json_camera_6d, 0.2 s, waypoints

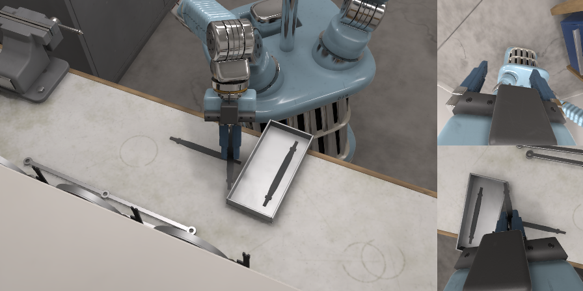R 24 11 1018, 1 89 45, -100 -2 7, 12. L 554 -282 1168, 5 54 84, -94 32 -15, 94. Camera 1818, -5 -54 -84
{"right": {"position": [0.024, 0.011, 1.018], "rotation": [-0.073, 0.454, -0.888, -0.997, -0.021, 0.071], "gripper": 0.012}, "left": {"position": [0.554, -0.282, 1.168], "rotation": [0.349, 0.778, -0.522, -0.936, 0.322, -0.146], "gripper": 0.094}}

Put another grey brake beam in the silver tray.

{"right": {"position": [0.052, 0.014, 1.013], "rotation": [-0.224, 0.442, -0.869, -0.972, -0.164, 0.167], "gripper": 0.000}, "left": {"position": [0.554, -0.282, 1.168], "rotation": [0.349, 0.778, -0.523, -0.936, 0.321, -0.147], "gripper": 0.094}}
